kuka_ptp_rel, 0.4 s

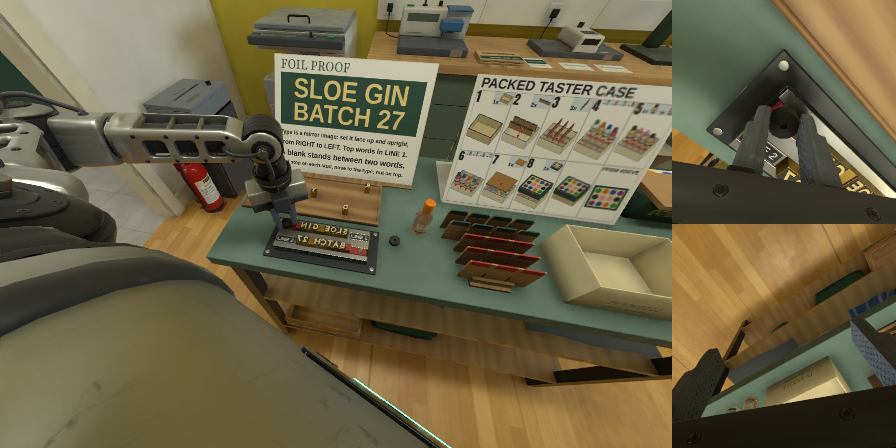R joints 154 85 -128 128 -70 107 -135, 286 -339 256, 0 0 -100, 0 100 0, 110. L joints 50 78 -65 126 -105 83 100, 324 311 44, 0 0 -100, 79 -61 0, 24. Torso joints 407. Base. Head 31 52. Camera 104 39 453, 53 32 -79, 52 -85 0

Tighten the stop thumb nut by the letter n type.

R: PTP_REL {A1 0.00, A2 0.02, A3 0.01, A4 0.07, A5 -0.01, A6 -0.01, A7 0.05}
L: PTP_REL {A1 3.44, A2 0.52, A3 -4.01, A4 0.26, A5 0.19, A6 -1.05, A7 -50.62}
L: GRIP(0.0)
